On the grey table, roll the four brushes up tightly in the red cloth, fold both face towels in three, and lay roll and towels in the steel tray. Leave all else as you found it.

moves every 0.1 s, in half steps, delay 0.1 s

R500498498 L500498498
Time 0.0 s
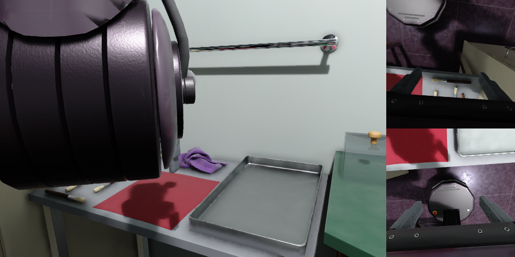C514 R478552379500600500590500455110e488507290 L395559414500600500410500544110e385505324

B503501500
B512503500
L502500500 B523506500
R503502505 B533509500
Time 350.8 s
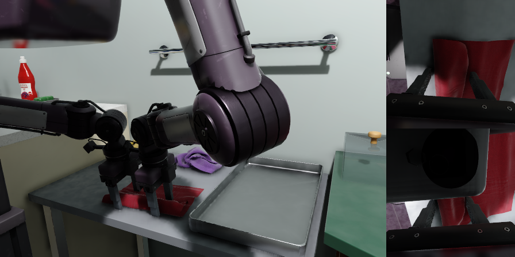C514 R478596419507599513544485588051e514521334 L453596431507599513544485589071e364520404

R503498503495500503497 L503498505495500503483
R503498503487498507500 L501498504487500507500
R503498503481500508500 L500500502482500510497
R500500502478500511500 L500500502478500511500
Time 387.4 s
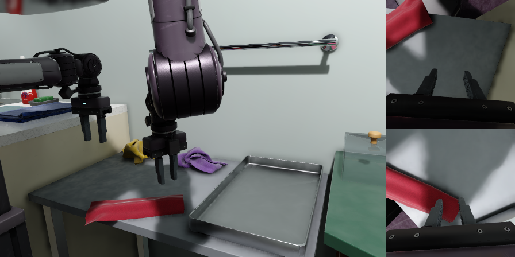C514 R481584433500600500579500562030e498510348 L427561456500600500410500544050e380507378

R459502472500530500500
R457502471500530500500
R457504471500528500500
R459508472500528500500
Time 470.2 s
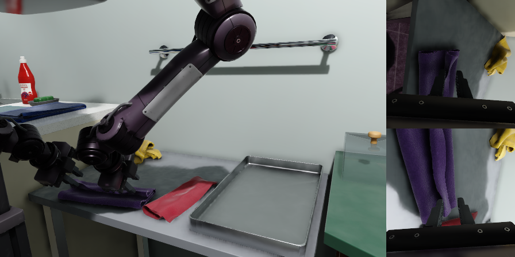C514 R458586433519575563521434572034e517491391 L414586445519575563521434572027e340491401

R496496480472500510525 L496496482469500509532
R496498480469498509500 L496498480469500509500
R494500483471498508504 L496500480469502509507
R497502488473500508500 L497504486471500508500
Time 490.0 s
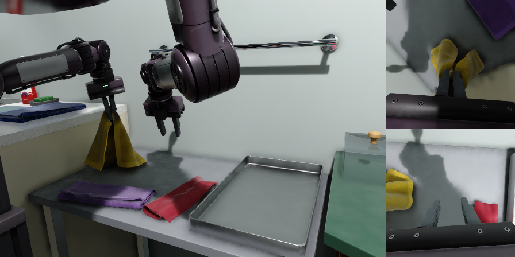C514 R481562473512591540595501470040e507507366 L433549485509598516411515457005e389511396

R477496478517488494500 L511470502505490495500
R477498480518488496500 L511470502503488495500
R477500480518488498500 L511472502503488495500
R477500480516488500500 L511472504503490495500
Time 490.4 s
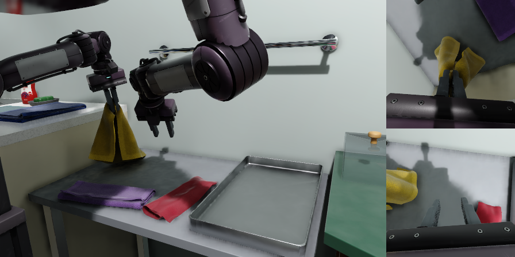C514 R476562468512584554598500478040e516505362 L436543486510598520415519451005e388511398

R476498483516488499500e528490496 L511470502505490495500
R476498483518488498500e527488500 L511472502505488495500
R476498485518488498500e520492500 L511474502503490493500
R476500485516488499500e512494499 L511474502503490493500
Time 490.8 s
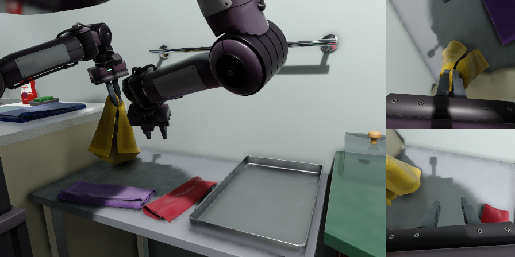C514 R471562465507576565599502487040e522503360 L438537487512596524420523445005e387510400

R474500485516490499500 L511474502503488495500
R474500485518490498500 L511474502503488495500
R475500487518488498500 L510476500503490495500
R475498489518488498500 L510478500505490495500
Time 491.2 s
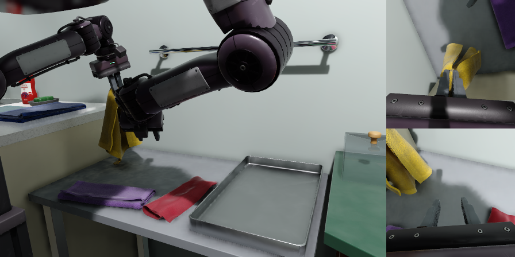C514 R465562462502567574600502496040e524502360 L441532488514595526426527439005e387510402

R473498489516488499500 L511478502505490495500
R474498491516490499500 L511480502503490495500
R485498495510494500500 L506488499
L502496498502498498500
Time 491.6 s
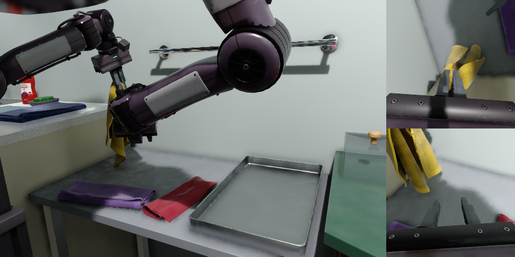C514 R460562460496558581600500504040e524502360 L443528489515594530430531435005e386510405

R500498498
hold
L500498498
hold
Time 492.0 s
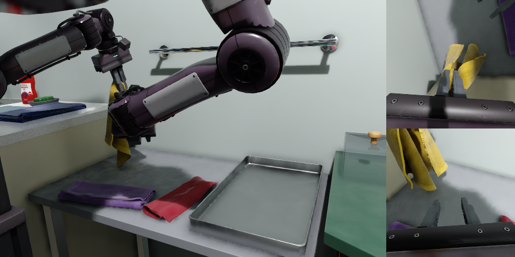C514 R459562460495556583600500506040e524502360 L443527489516594531432533434005e386510405

hold
hold
hold
hold
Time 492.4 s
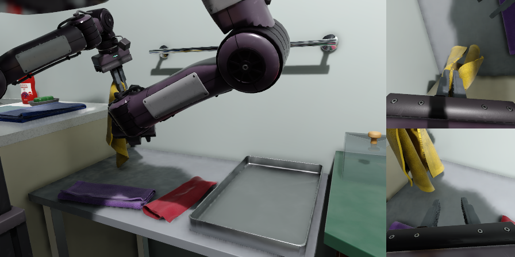C514 R459562460495556583600500506040e524502360 L443527489516594531432533434005e386510405

hold
hold
hold
hold
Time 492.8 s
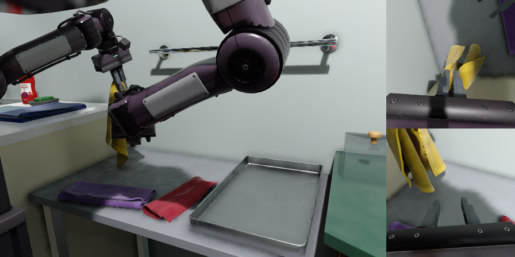C514 R459562460495556583600500506040e524502360 L443527489516594531432533434005e386510405

hold
hold
hold
hold
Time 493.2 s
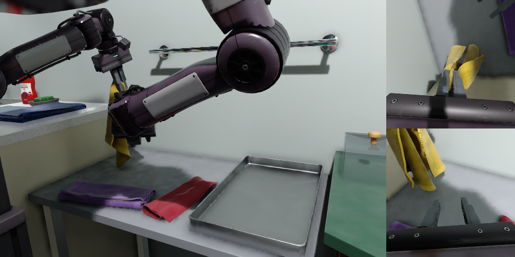C514 R459562460495556583600500506040e524502360 L443527489516594531432533434005e386510405

hold
hold
hold
hold
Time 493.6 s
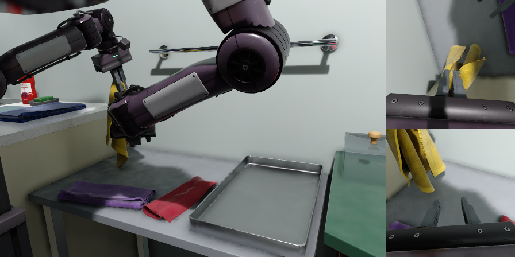C514 R459562460495556583600500506040e524502360 L443527489516594531432533434005e386510405

hold
hold
hold
hold
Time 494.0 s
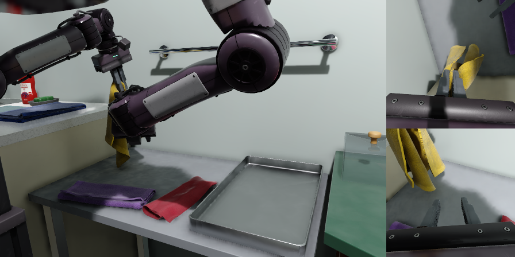C514 R459562460495556583600500506040e524502360 L443527489516594531432533434005e386510405

hold
hold
hold
hold
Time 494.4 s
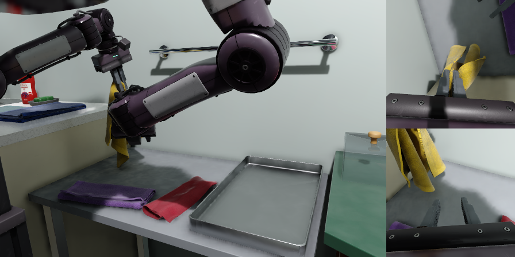C514 R459562460495556583600500506040e524502360 L443527489516594531432533434005e386510405

hold
hold
hold
hold
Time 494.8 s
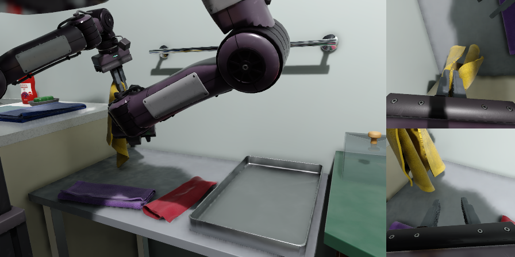C514 R459562460495556583600500506040e524502360 L443527489516594531432533434005e386510405

hold
hold
hold
hold
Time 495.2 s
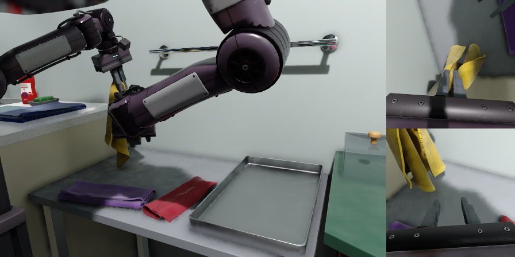C514 R459562460495556583600500506040e524502360 L443527489516594531432533434005e386510405

R489500515502504500496
R480500529504508499500
R473498537504510499500
R475498536504512499500
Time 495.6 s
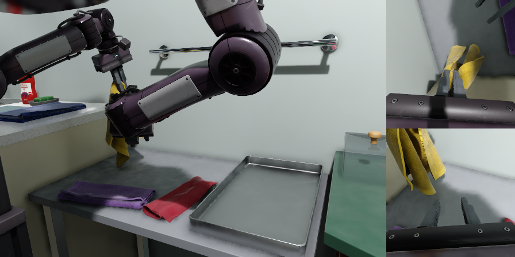C514 R457562463498555584600500503040e519504362 L443527489516594531432533434005e386510405

R475498534504512499500e452508535
R477498534504510499500e452504535
R477498534504510499500e450502532
R477498534504512501500
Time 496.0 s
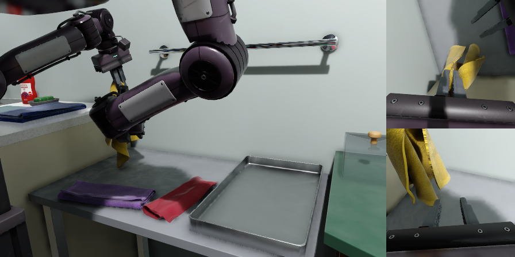C514 R452562472505552585600499495036e509506369 L443527489516594531432533434005e386510405

R477498534504512501500
R478498531502510500500
R486498519502506500500
hold
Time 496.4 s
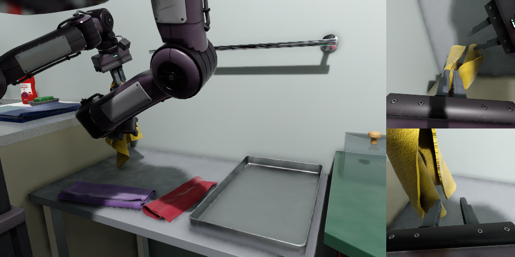C514 R446562479512550586599500486036e496505375 L443527489516594531432533434005e386510405

hold
hold
hold
hold
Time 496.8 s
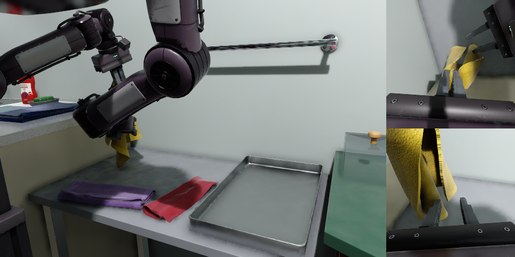C514 R446562480513550586599500485036e495505376 L443527489516594531432533434005e386510405

hold
hold
hold
hold
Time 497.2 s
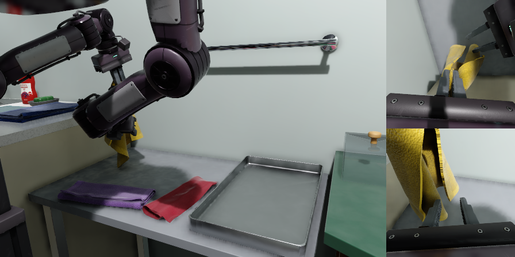C514 R446562480513550586599500485036e495505376 L443527489516594531432533434005e386510405

hold
hold
hold
hold
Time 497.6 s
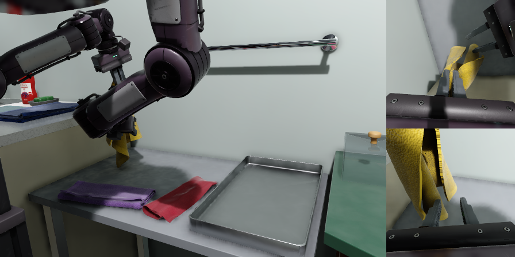C514 R446562480513550586599500485036e495505376 L443527489516594531432533434005e386510405

hold
hold
hold
Re506496509
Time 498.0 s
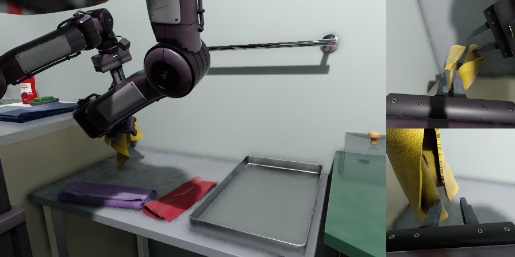C514 R446562480513550586599500485036e495505376 L443527489516594531432533434005e386510405

Re515490521
Re521486528
Re521484532
R502500500e517482531
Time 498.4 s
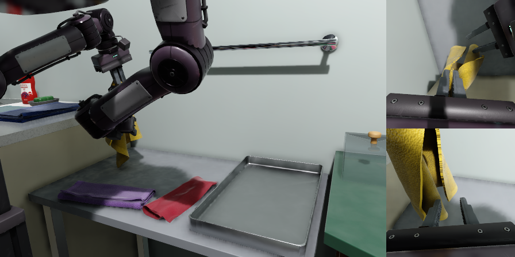C514 R446562480513550586599500485036e497503379 L443527489516594531432533434005e386510405

R503508514e503486522
R506516527
R505520532
R504518530
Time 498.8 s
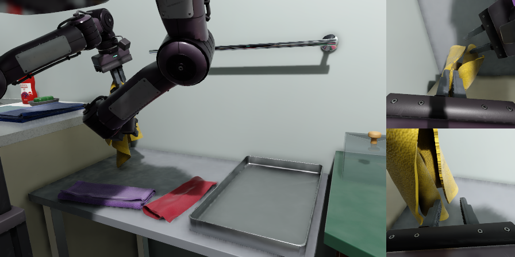C514 R447564484513550586599500485036e498501384 L443527489516594531432533434005e386510405

R506514525
R507512521e490490519
R503508516500498500500e496488519
R504504509e499492513
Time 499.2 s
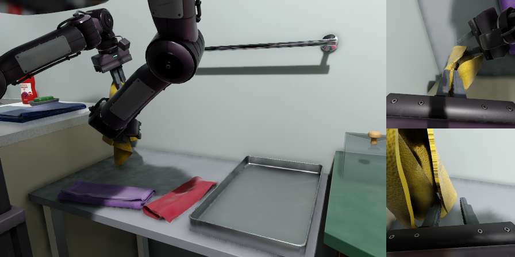C514 R447567490513550586599500485036e494500387 L443527489516594531432533434005e386510405

Re499496506
hold
hold
R502498498500500500495
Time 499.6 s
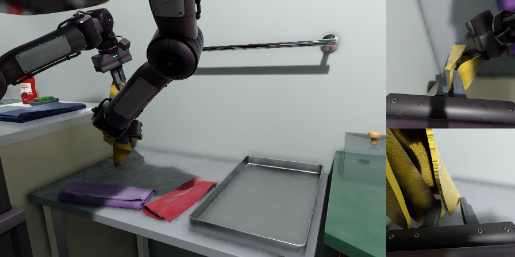C514 R448569492512550586599500486036e494498389 L443527489516594531432533434005e386510405

hold
hold
hold
hold
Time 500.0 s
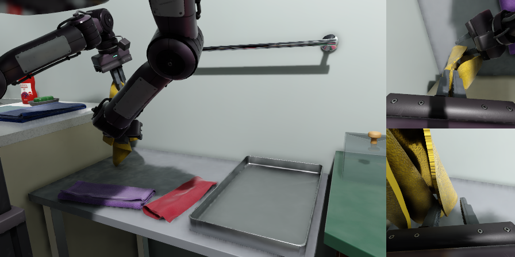C514 R448569492512550586599500486036e494498389 L443527489516594531432533434005e386510405

hold
R500498498500500500495
hold
R500498498500500500495
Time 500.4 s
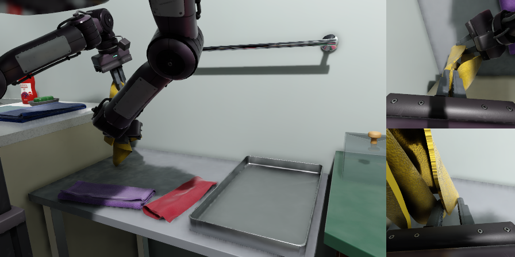C514 R448569492512550586599500486026e494498389 L443527489516594531432533434005e386510405

hold
R501496496500500500495
hold
R502498498500500502495
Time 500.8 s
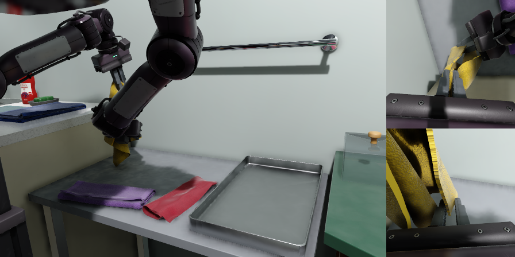C514 R448569492512550586599500486016e494498389 L443527489516594531432533434005e386510405

hold
R502498498500500500497
R502498498
R502498498500500500497
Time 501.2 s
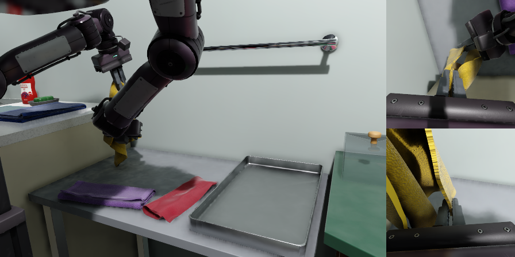C514 R448569492512550586599500486006e494499389 L443527489516594531432533434005e386510405

hold
hold
hold
hold
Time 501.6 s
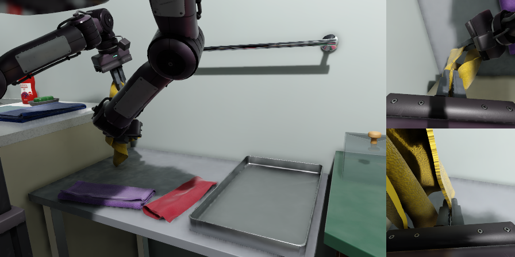C514 R448569492512550585599500486003e494498389 L443527489516594531432533434005e386510405

R502498498502500500505
hold
R500498498500500500500
hold
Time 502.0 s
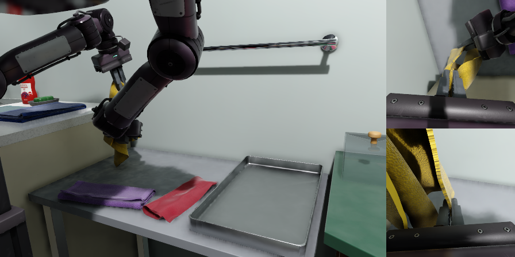C514 R448569492512550586599500486003e494499389 L443527489516594531432533434005e386510405

hold
hold
hold
hold
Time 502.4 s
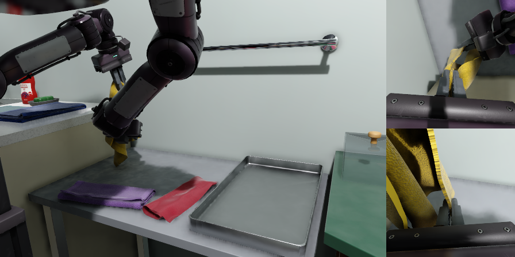C514 R448569492512550586599500486003e494498389 L443527489516594531432533434005e386510405

hold
hold
hold
hold
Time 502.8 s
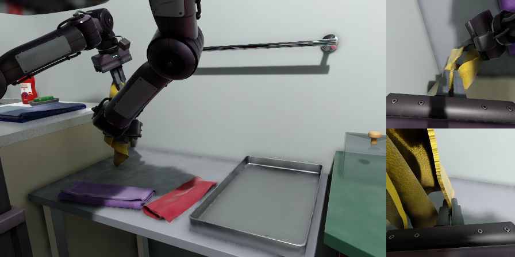C514 R448569492512550586599500486003e494498389 L443527489516594531432533434005e386510405

hold
hold
hold
Re502494508
Re511484522
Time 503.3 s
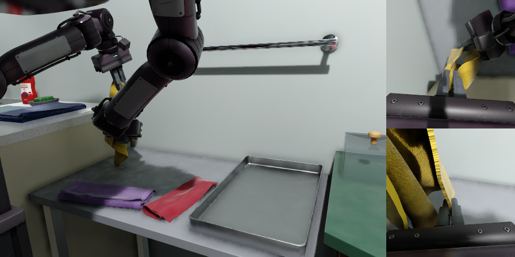C514 R448569492512550586599500486003e494498389 L443527489516594531432533434005e386510405

Re518474535
Re517468539
Re513466540
R499498496e511466539
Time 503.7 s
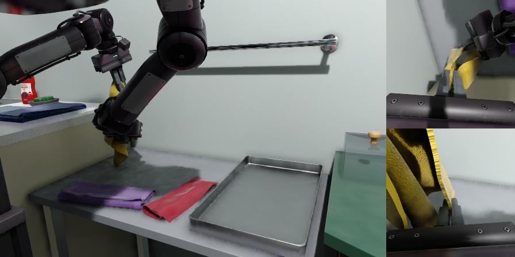C514 R448569492512550586599500486003e497493395 L443527489516594531432533434005e386510405

Re506464538
Re499464535
Re495464532
Re490464531
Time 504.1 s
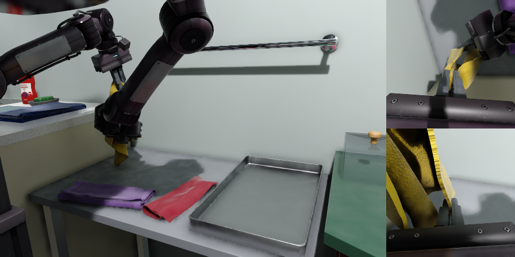C514 R448569492512550586599500486003e498486403 L443527489516594531432533434005e386510405

Re486466530
Re481466527
R506496490497498497500e493470522 L501496496502502502500
R518494480491494488500e516472517 L501496494505508503500
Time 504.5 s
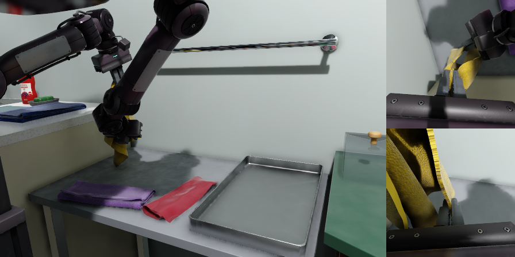C514 R448569492512550586599500486003e496478410 L443527489516594530432533434005e386510405

R527490474487490480500 L500496490505512503500
R529488471487488480500 L502496489505514503500
R527488472487488480500 L502496489507514505500
R525486472487488478500 L500496490507514505500
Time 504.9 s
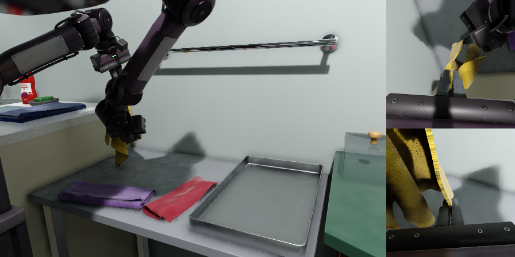C514 R452567488513554583599489492003e502472413 L443526488516593532427533440005e384510403

R523484473489488478500 L498496490507514503500
R523482473489488480500 L498496490505514503500
R525482474487488480500 L500496490505514505500
R525482474487488480500 L500496492507514505500
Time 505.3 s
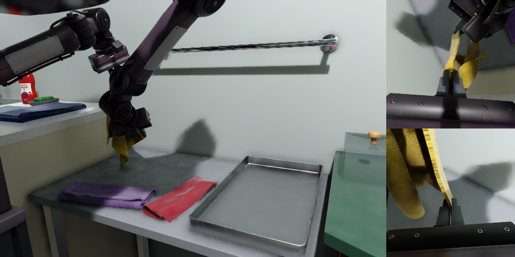C514 R458564481514560579596471504003e509467414 L442526486517592535420533451005e382510401

R525480474487488478500e521480502 L500496490507516503500
R525478472487488478500 L498496490507514503500
R525476472487488478500 L499496488507514505500
R525474472487488478500 L499496488506514507500
